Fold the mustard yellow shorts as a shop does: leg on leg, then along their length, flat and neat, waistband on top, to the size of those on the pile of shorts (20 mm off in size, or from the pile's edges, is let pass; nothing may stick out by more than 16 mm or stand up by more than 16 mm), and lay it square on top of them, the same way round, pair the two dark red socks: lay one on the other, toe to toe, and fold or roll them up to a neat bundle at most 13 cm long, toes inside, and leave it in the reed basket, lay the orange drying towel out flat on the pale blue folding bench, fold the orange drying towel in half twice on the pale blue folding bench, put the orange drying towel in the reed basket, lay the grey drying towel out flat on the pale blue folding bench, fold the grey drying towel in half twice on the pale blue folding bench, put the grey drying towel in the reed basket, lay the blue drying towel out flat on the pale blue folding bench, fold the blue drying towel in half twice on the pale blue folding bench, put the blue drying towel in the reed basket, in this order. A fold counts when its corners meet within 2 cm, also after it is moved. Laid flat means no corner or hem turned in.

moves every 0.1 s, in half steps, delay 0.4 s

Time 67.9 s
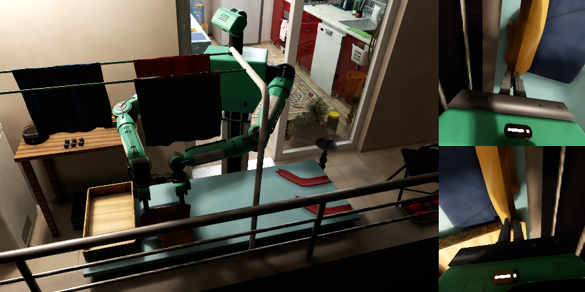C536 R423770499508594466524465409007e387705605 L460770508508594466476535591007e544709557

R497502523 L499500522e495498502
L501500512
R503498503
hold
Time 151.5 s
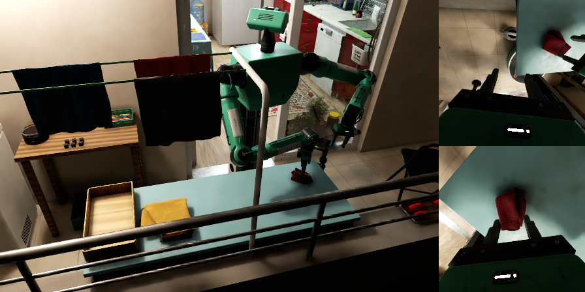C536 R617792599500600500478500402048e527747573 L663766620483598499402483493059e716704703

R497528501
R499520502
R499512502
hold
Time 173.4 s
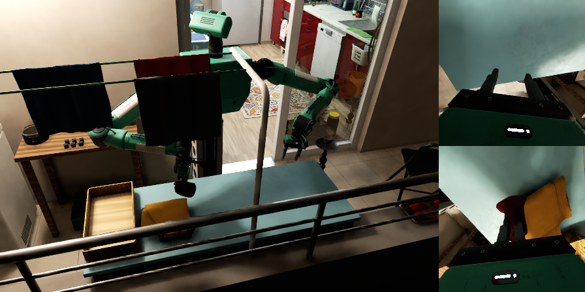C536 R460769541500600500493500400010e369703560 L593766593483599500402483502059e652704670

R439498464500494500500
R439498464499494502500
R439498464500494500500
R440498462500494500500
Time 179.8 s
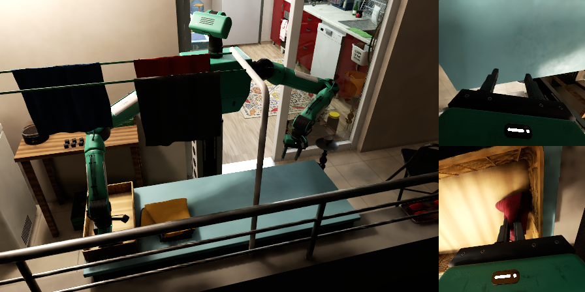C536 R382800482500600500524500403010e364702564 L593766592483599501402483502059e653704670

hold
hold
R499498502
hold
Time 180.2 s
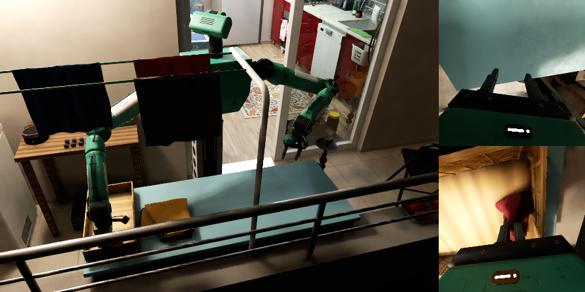C536 R382801483500600500524500403010e365703564 L593766593483599500402483502059e653704670

hold
hold
R499498502500500500516
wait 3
R501498503499500502520
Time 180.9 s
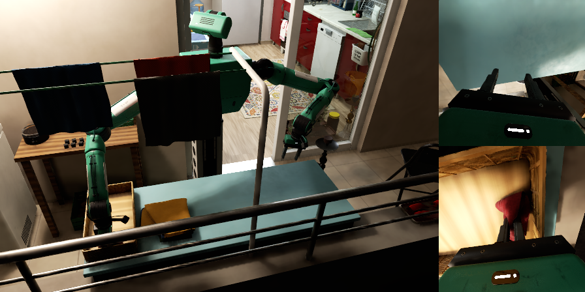C536 R382801483500600500524500403010e365703564 L593766593483599500402483502059e653704670

hold
hold
hold
hold
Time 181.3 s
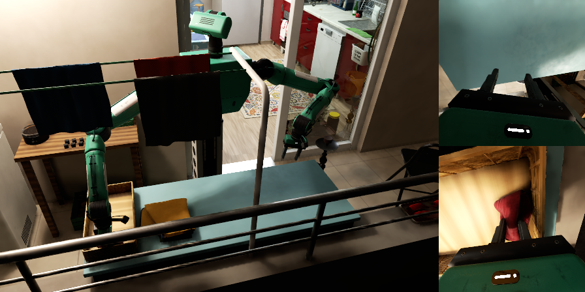C536 R382801483500600500524500403026e365703564 L593766592483599501402483502059e653704670

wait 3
R499486502
R499474502
R501460503
R503452503501500498504
R501448503499502497500
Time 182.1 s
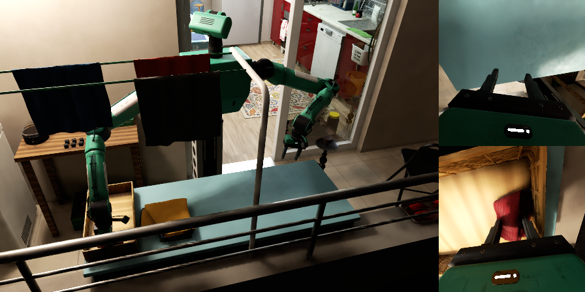C536 R382801483499600500524500403046e365703564 L593766592483599501401483502059e653704670

R502448505496504498505
R505450513493508497500
R508454521491512496503
R510458526491514496500
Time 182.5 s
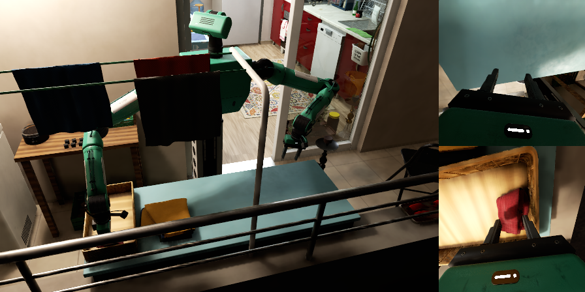C536 R382792483500600500523500403050e362699566 L593766593483599501401483502059e653704670

R511460529491512496500
R512460532491512496500
R512464532493510497503
R509474524495508498500
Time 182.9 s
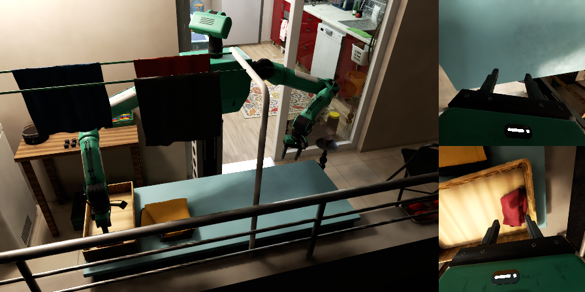C536 R383782485502600494516494402056e356693571 L592766593483599501401483502059e653704670

R506482516
hold
R501496503500500500500
hold
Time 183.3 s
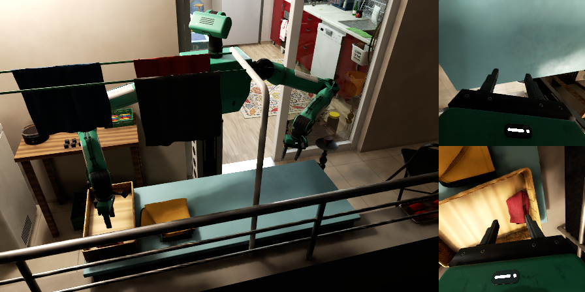C536 R385774491504599487508487401059e351686579 L593766593483599501402483502059e653704670

hold
R511494520497498501497 L493498497499506497500
R525490537496496500494 L484496486499514493494
R537486554494494499500 L474494480496522489500
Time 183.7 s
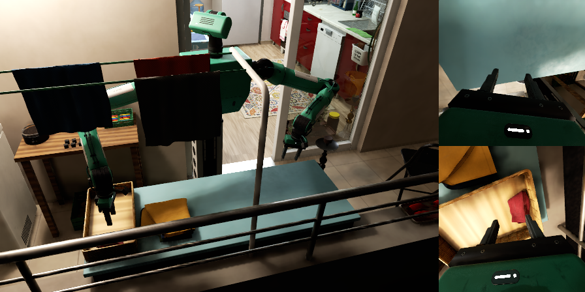C536 R386773493504599487507487401059e349684581 L593766592483599501402483502059e652704670

R547484562494492499496 L468492475495526487491
R557484565493490501500 L466492472497528488500
R560486562493490501496 L466492472497528488496
R564486557494492499500 L466494474495526487500
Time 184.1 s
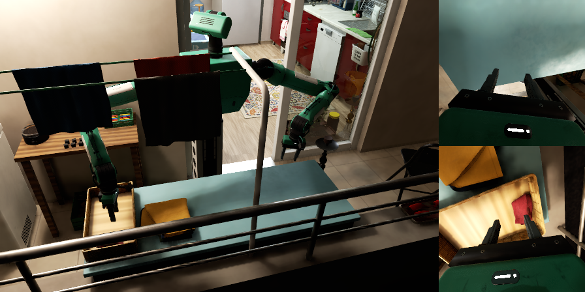C536 R389772498504599485509484402053e348682583 L590766590486599501401486509053e652707667

R568486554496492500496 L466494474495526487497
R569486546496492500500 L466492474497526488500
R574486541494492499497 L465492476497526488497
R578486537494492499500 L465492476494528489500
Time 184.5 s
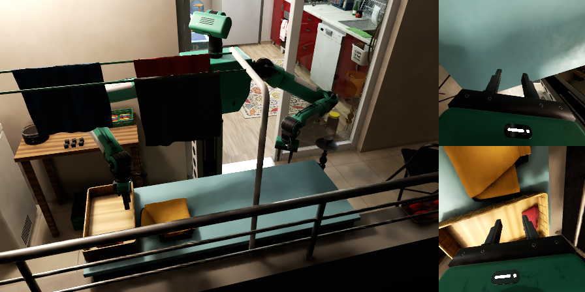C536 R402769511505598479516479404045e345677589 L582764584496600499405497530045e648714654

R578488532494494499500 L465494476491528490497
R578488530492496499500 L466494478490528489500
R581488529492496499495 L468492479489530491497
R582488528493496497500e528536456 L468494479489530491500
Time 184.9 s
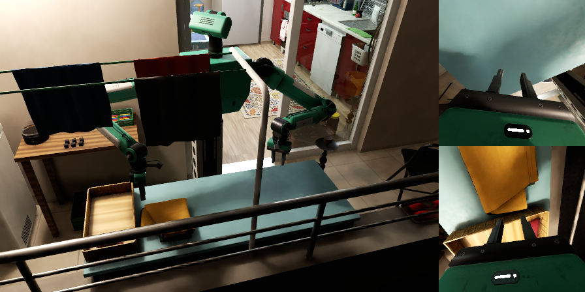C536 R418766520506597475521475406038e346678588 L574763578506600496413507549039e643720641

R581488525495496498500 L468494479489528491500
R583488526494498499500 L468494479488528492500
R582492528494498499495 L470494480488528492496
R583492526493496497500 L471494483490526493500
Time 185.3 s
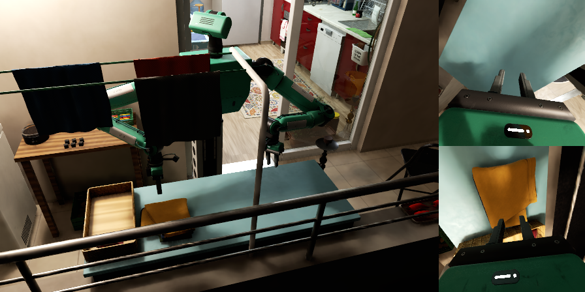C536 R436764527508595470524469408033e349685582 L567762572512598486427518566033e638722631

R583492526493496497500 L469494482490526493500
R581492525494498499500 L469494482490524493500
R583490524494498499496 L471494483491524491496
R585492525495498498500 L471494483491524491500
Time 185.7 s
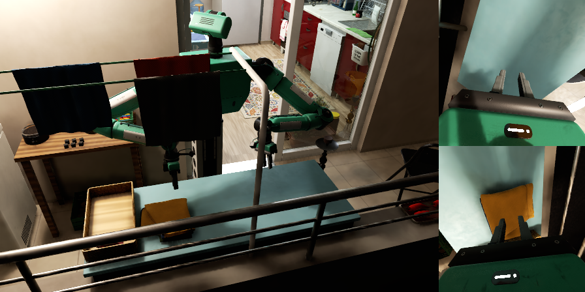C536 R454762532509593466526465410028e357695571 L560761567514596475444528578029e634723623

R580492522495496498500 L472494485490524493500
R561494516 L478496490493518497500
R536494512 L487496494496510498500
R516496507498500499500
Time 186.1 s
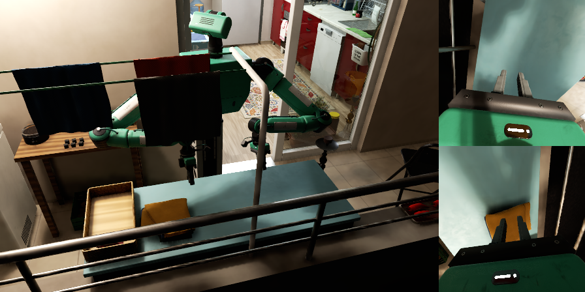C536 R472760537511592461527460412024e371707560 L553760563514593466462537585025e631723617

L497498501
hold
hold
B499500500
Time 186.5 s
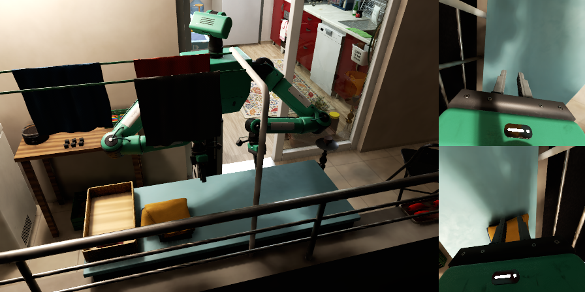C536 R484759540513591460527458413024e384716552 L549759560513591460472542586025e628722613

B491501500
B480502500
L499496508498500499500 B474502500
B480501500
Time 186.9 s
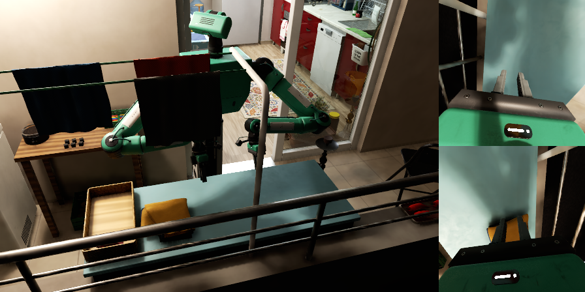C536 R484759540513591460527458414024e385716552 L548759560513591460472542586025e628722613

B491498500
L504504491 B499488498
B501474495
B500460492
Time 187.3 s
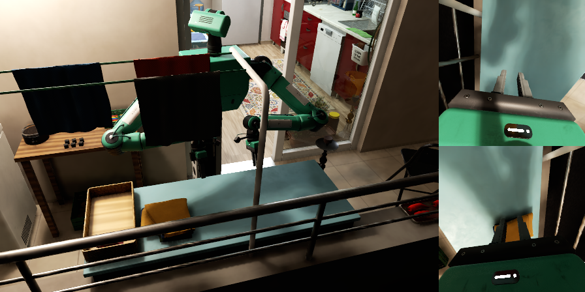C536 R482759548513590459527457414024e383716559 L546759569513591460472542586025e627723620

B498450489
B496443488
B496441488
B497444488
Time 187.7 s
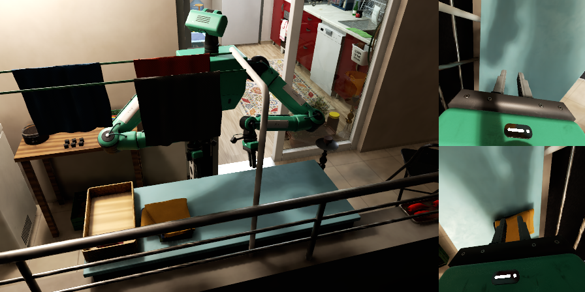C536 R475759546512591460527458413024e377716560 L540760566512591460473542587025e620722620

B497449489
B498458491
B499469493
B499484497
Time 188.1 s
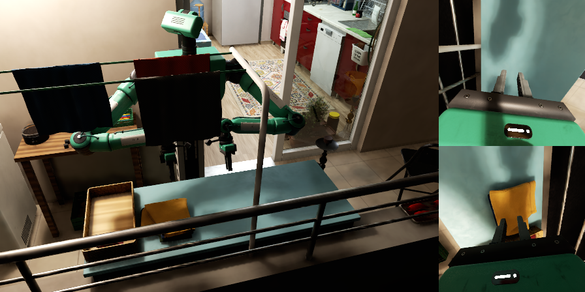C536 R444759541511590459523457413024e349716558 L509759559511591459476542587025e595723609

hold
hold
hold
hold
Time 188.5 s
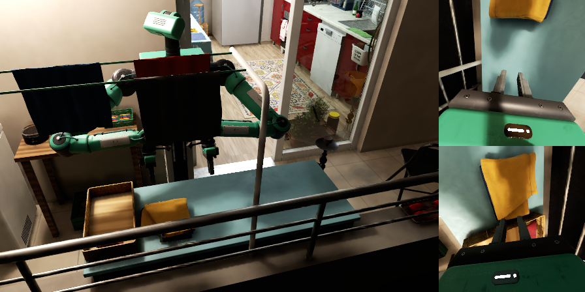C536 R424759537510591459521458412024e328716557 L490759554510591459479542588025e576722601

hold
hold
hold
hold
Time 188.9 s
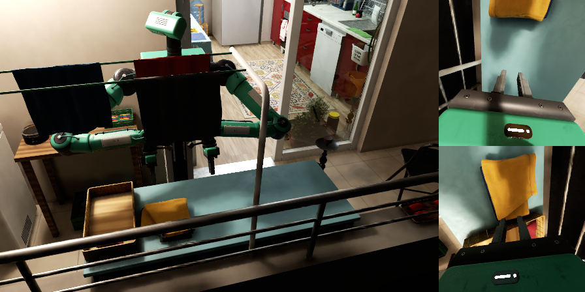C536 R426759538510591459521458412024e327716557 L492759554510591459478542588025e575722601

R505498494492500499500 L505498494492500499500
R507498484482500496500 L508498482482500496500
R511498474475500493500 L511498474475500493500
R516496470468500492500 L514496469468500492500
